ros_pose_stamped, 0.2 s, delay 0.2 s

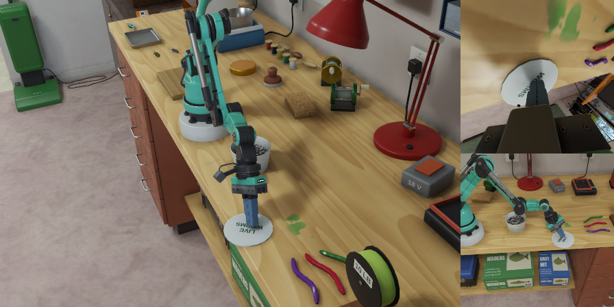R 176 -408 900, 11 -49 -87, 74 -55 40, 0. Camera 303 -1251 1632, -16 82 -55, 99 14 -7
pose: {position: {x: 0.1763, y: -0.4077, z: 0.9004}, orientation: {x: 0.877, y: 0.405, z: -0.056, w: 0.252}}
gripper: {position: 0.0000}

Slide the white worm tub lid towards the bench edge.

pose: {position: {x: 0.1827, y: -0.4270, z: 0.8965}, orientation: {x: 0.878, y: 0.405, z: -0.056, w: 0.250}}
gripper: {position: 0.0050}
